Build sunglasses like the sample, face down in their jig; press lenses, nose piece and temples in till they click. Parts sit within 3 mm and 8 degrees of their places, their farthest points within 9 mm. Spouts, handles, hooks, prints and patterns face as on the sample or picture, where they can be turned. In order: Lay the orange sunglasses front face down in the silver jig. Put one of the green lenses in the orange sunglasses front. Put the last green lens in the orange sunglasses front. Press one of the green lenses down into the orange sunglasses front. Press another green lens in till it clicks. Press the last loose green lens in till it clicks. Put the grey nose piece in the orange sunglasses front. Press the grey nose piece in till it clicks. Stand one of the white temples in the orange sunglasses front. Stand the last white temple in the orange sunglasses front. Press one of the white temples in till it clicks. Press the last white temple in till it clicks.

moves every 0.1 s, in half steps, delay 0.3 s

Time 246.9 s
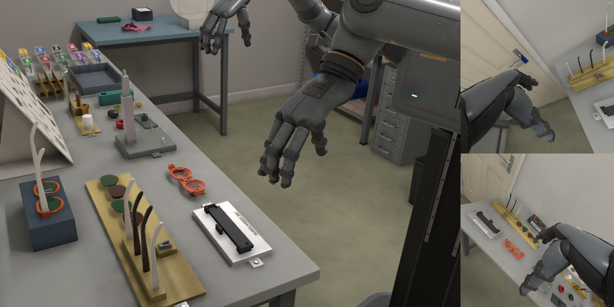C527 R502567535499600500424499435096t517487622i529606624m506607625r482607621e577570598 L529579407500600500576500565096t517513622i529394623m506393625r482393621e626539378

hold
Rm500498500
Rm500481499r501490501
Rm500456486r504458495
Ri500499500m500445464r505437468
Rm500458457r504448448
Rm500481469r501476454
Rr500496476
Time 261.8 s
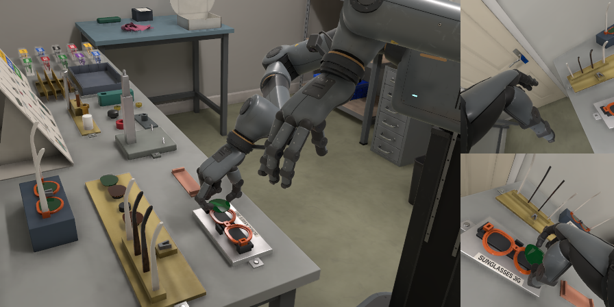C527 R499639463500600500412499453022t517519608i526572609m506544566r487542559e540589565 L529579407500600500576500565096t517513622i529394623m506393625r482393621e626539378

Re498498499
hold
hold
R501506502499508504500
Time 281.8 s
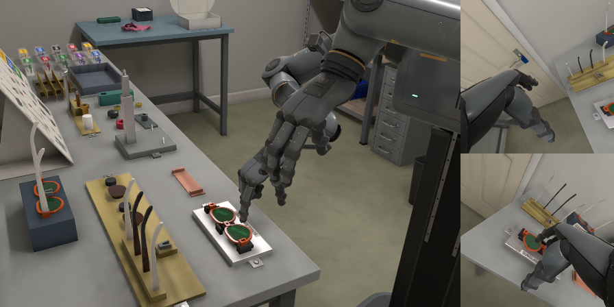C527 R520634455503600501412503453061t516493623i528597626m506544575r487540567e539595558 L529579407499600500576500565096t517513622i529394623m506393625r482393621e626539378

hold
R488500495501490504500t500504500i500499499
R476498490502478508500t500509500i499493499
R467496487503470510500t500512496i499489495
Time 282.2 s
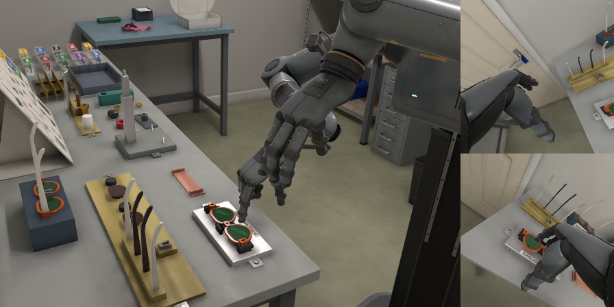C527 R520634455503600501412503453061t516493623i528598625m506544575r487540567e539595557 L529579406500600500576500565096t517513622i529394623m506393625r482393621e626539378

R464494484502466512500t500512491i499487490e483468505
R462494484502464512500t500512485i499487485
R464496484503464512500t500511488i499489489
R462496484503466512500t500511492i499490494
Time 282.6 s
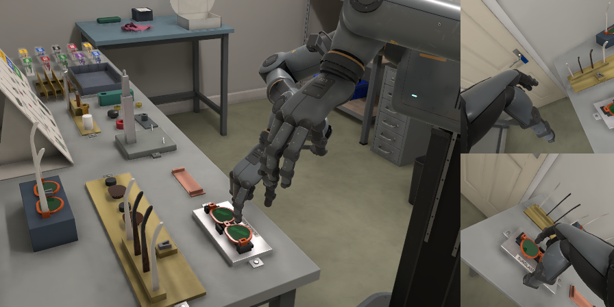C527 R513633452495600503423499436042t517506620i527586620m506544575r487540567e536590558 L529579406500600500576500565096t517513622i529394623m506393625r482393621e626539378

R462494484502466512500t500511497i499490498
R462494484502466512500i499494499
R462496486502464512500t501503500i500495500
R464496486502464512500i500496500
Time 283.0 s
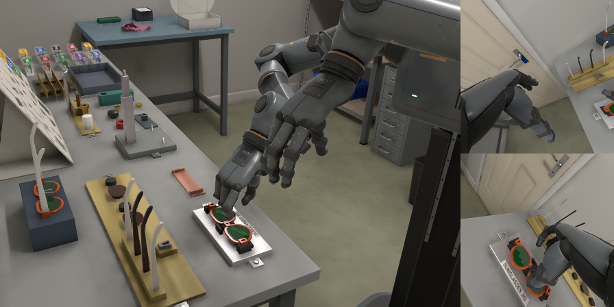C527 R506632449487599504440495420024t517518608i526573609m506544575r487540567e534586558 L529579406500600500576500565096t517513622i529394623m506393625r482393621e626539378

R462494484502466512500
R462494484503466512500t500502500
R462496484503466512500t500504500
R462494486502466512500t500502499i500497499
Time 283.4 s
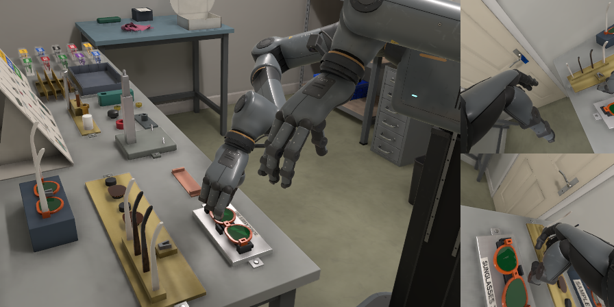C527 R496631445476597500467492406015t518523608i526566609m506544575r487540567e530580557 L529579406500600500576500565096t517513622i529394623m506393625r482393621e626539378

R462494486502464512500t500501500i500500501
R462494486502464512500t500501499i500498499
R462496486503466512500t499501500i500501500
R467498489503466512500i500501500
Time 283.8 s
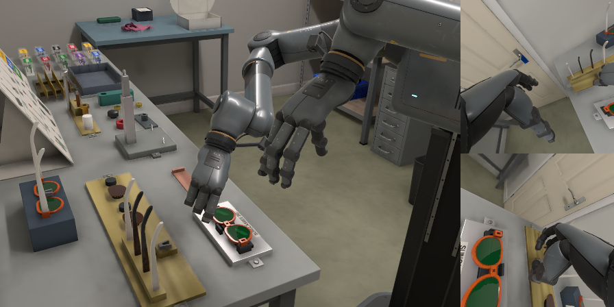C527 R489630441469595495490492401011t518526607i526564608m506544575r487540567e528576555 L529579406500600500576500565096t517513622i529394623m506393625r482393621e626539378

R474500489502466512500
R469508488501474510500
R462516484502484506500
R459526481
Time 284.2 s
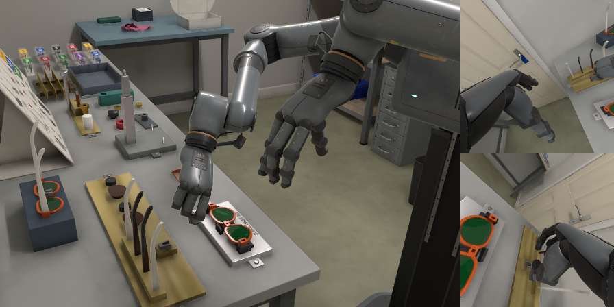C527 R481629438462591487520494402010t517527607i526565609m506544575r487540567e524570549 L529579406500600500576500565096t517513622i529394623m506393625r482393621e626539378

R461534482
R473528487
R486516494501500502500
hold
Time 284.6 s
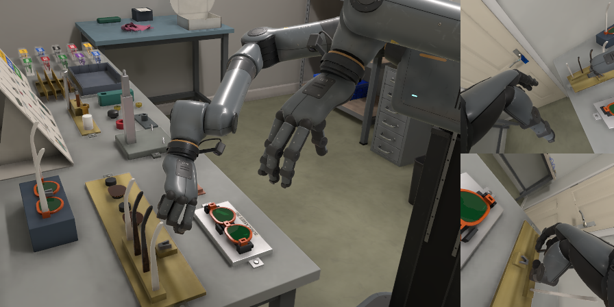C527 R473634434461591485527496404011t517527607i526565609m506544575r487540567e523571543 L529579406500600500576500565096t517513622i529394623m506393625r482393621e626539378

R500502500
hold
hold
hold
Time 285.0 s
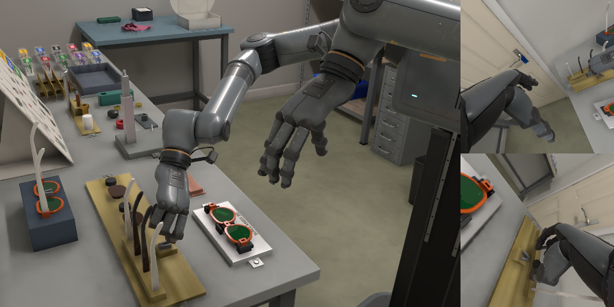C527 R470637433460590485527496404011t517527607i526565609m506544575r487540567e522574539 L529579407500600500576500565096t517513622i529394623m506393625r482393621e626539378

hold
R495510497500498500500
R492520494500496500500
R494522493
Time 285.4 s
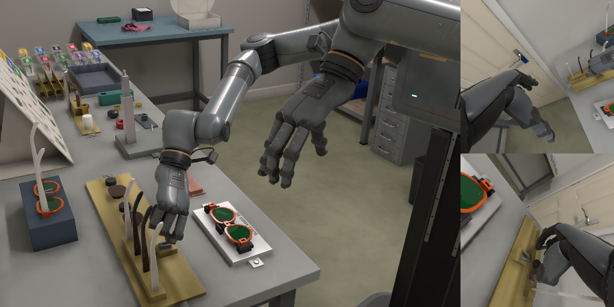C527 R470637433460590485527496404011t517527607i526565609m506544575r487540567e522574539 L529579406500600500576500565096t517513622i529394623m506393625r482393621e626539378

R496520495500498500500
R498518499
R500514500
R500508500
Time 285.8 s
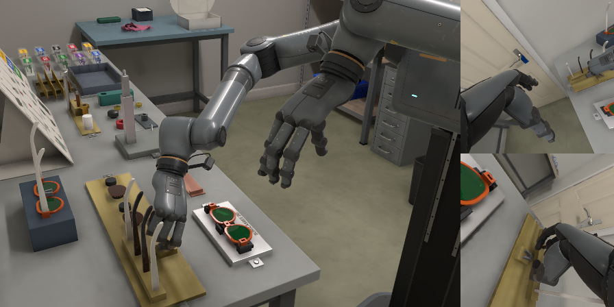C527 R469642432461591484529496404011t517527607i526565609m506544575r487540567e522576536 L529579406500600500576500565096t517513622i529394623m506393625r482393621e626539378

R500504500
hold
hold
Rt501503500i500497500
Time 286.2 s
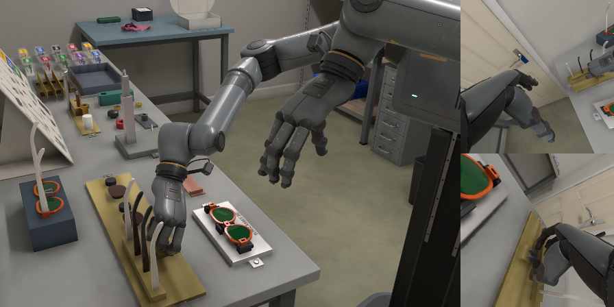C527 R469644431461590484529496405011t517527607i526565609m506544575r487540567e523577535 L529579406500600500576500565096t517513622i529394623m506393625r482393621e626539378

Rt501505500i500495500
hold
Rt500503500i500495500
Ri500495500
Ri500495500
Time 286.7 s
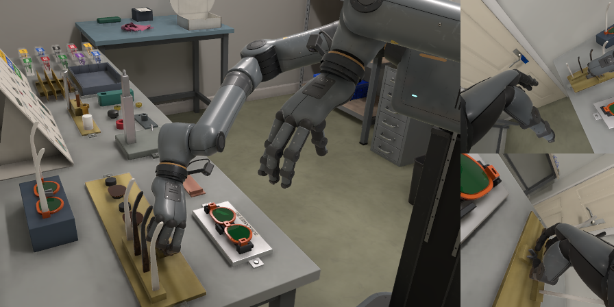C527 R469644431460590484530496405006t518530607i525561609m506544575r487540567e523577535 L529579406500600500576500565096t517513622i529394623m506393625r482393621e626539378

Rt500502500i500495500
Rt500499500i500499500
Rt500502499i500498499
Rt501505497i500497497m500500497r500500497
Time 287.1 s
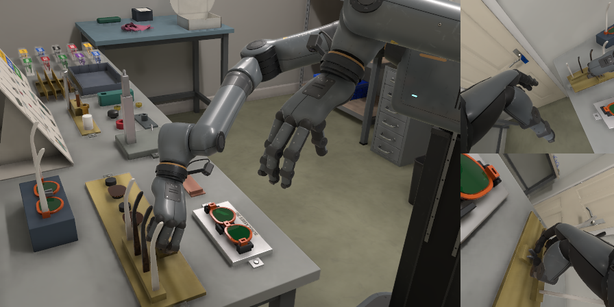C527 R469644431460590484529496405001t517532608i525556609m506544575r487540567e523577535 L529579406500600500576500565096t517513622i529394623m506393625r482393621e626539378

R500498500i500496497
R501486502t501507497i500494497m500500497r500500497e497488505
R505474503m500500497r500500497e494480508
R519466509t501504499i500496499m500500497r500500497
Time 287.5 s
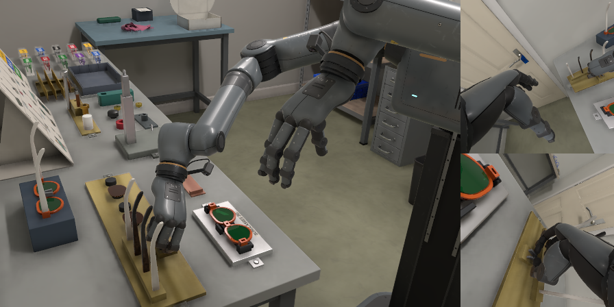C527 R469644432461590484529496405001t517532607i525556609m506544572r487540564e523577535 L529579406500600500576500565096t517513622i529394623m506393625r482393621e626539378

R535464521t500504499i500497499m500500497r500500497
R559474537m500500497r500501498
R579486547499502498500i500496498
R589496553t501505498m500501498r500501499
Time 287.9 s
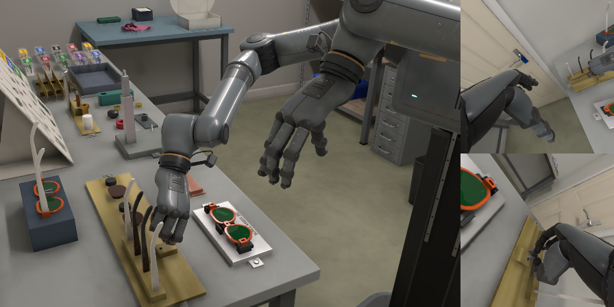C527 R473637434460590484529496405001t517532608i525555609m506544569r487540561e522572541 L529579406500600501576500565096t517513622i529394623m506393625r482393621e626539378

R588498551500502500500i499495497m500501498r500501498
R583500546t501506497m500501498 L500500500
R570502540t501507497i499494496m500500498r500501498
R548508527
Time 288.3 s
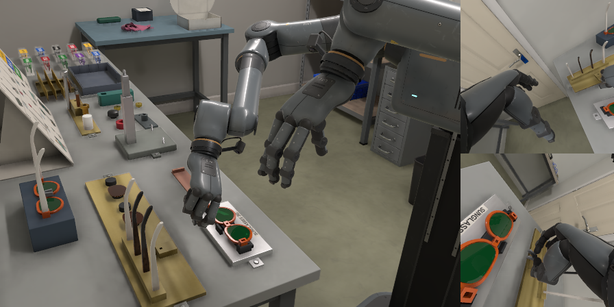C527 R490635445460590485528496404001t517532608i525555609m506545566r487542559e527568557 L529579407500600501576500565096t517513622i529394623m506393625r482393621e626539378

R527514515t502507497m500500499r500501499
R510514505t502506497i500495497
R502510501t502504498i500497498
R500506500t501504498m500500501r500499501
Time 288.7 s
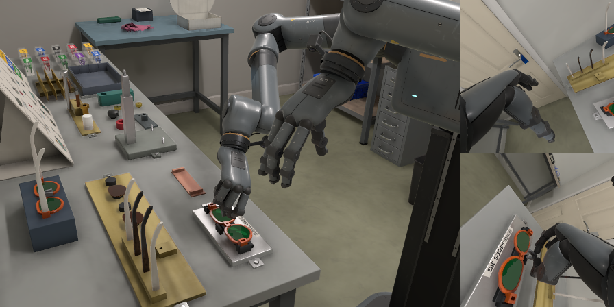C527 R501637451460590485528496404001t517532608i525555609m506545564r486543557e531567565 L529579407500600500576500565096t517513622i529394623m506393625r482393621e626539378

R500504500m500499502r500499502
Rm500499503
Rr500499502
hold
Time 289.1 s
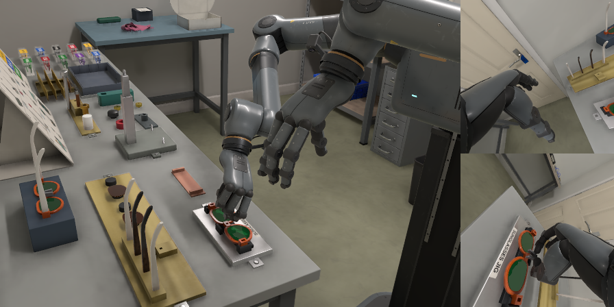C527 R502638452460590485528496404001t517532608i525555609m506545565r487542558e531568565 L529579406500600500576500565096t517513622i529394623m506393625r482393621e626539378

hold
R499504498507500489500
R499508498513500480500
R499508498511500482500
R501508498507500488500
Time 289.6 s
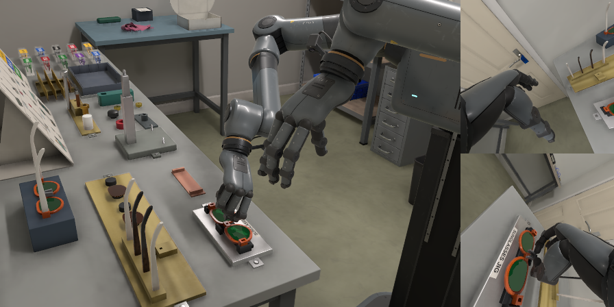C527 R502638452460590485528496404001t517532608i525555609m506544567r487541560e531568565 L529579406500600500576500565096t517513622i529394623m506393625r482393621e626539378

R500510500
R501508502m500500501
R501506502
R500504500502500499500
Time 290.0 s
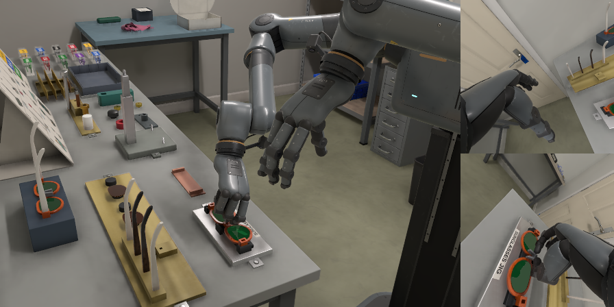C527 R502641451472596492528500404001t517532608i525555609m506544567r487541560e528566560 L529579406500600500576500565096t517513622i529394623m506393625r482393621e626539378

Ri500497499
Rt501503499m500500499
R500500500
hold
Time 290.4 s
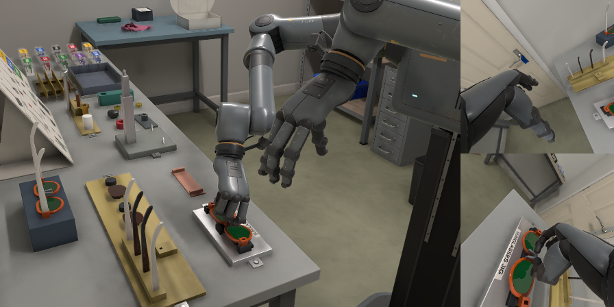C527 R502642451472596493528501404001t517533608i525556609m506544568r487541560e528566560 L529579407500600500576500565096t517513622i529394623m506393625r482393621e626539378

hold
R498502499508500491500
R497502497516498483500
R499502496511498486500
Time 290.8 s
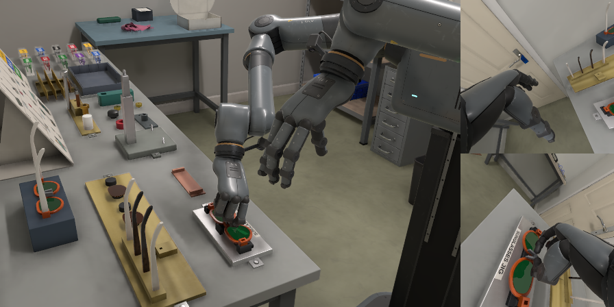C527 R502642451472596493528501404001t517532608i525556609m506544567r487541560e528567560 L529579407500600500576500565096t517513622i529394623m506393625r482393621e626539378

hold
R501500502502500499500
Rt501504499i500496498
Rt501503499i500497498
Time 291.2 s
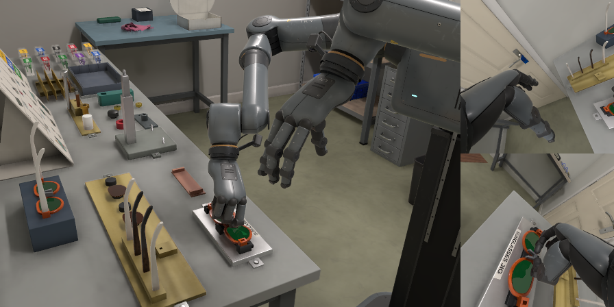C527 R502642451480598499529505404001t517532608i525555609m506544567r487541560e526566556 L529579406500600500576500565096t517513622i529394623m506393625r482393621e626539378

Rm500500501
hold
hold
Rt500502499i500498499
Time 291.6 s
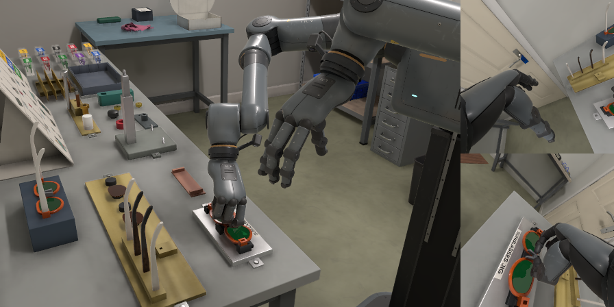C527 R502642451481598500529506404001t517532608i525555609m506544567r487541560e526566555 L529579407500600500576500565096t517513622i529394623m506393625r482393621e626539378

R500498500t500499500i500499500m500500499
R500496500i500501500
R500490500t500498500i500502500
R500478500t500497500i500504500m500500501
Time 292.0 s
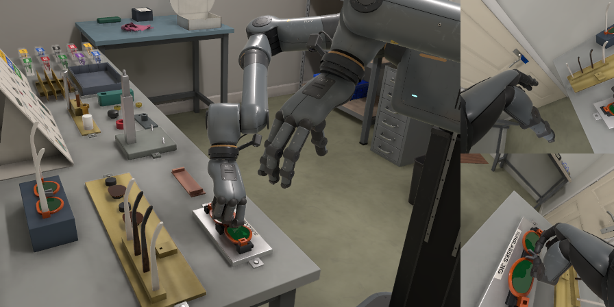C527 R502642451480598500529506404001t517532608i525555609m506544568r487541560e526566556 L529579407500600500576500565096t517513622i529394623m506393625r482393621e626539378

R498466501t500493500i501510500m500500504r500499503
R494464508499496496500t500489501i501514500m500500506r500499505
R489470518502492493500t501487501i502517500m500500505r500499505
R475484535506486486500t500484508i501518506m500500504r500500504
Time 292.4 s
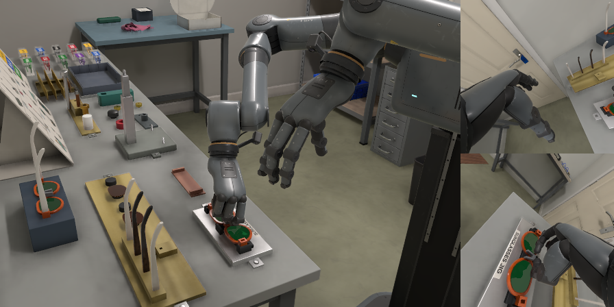C527 R502639451481598500529506404005t517530608i525558609m506544567r487541560e526564556 L529579406500600500576500565096t517513622i529394623m506393625r482393621e626539378

R465496544506482479500t500484513i501518514
R467502543504482480500t500482513i501517514
R475502535504484484500t500482508i501516509m500500501
R485500521503490491500t500489503i501510503
